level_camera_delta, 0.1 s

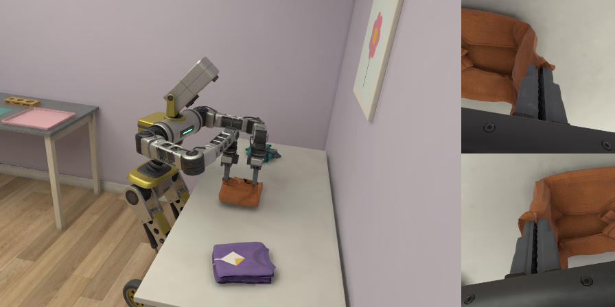R 48 805 1502, -1 100 -6, 19 7 98, 2. L 178 803 1480, -2 99 -14, -19 -14 -97, 3. Base. Camera 1735, 3 41 91, 100 -8 0

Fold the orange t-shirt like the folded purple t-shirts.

R507493528500500500501 L506494527498500501499 B500500500
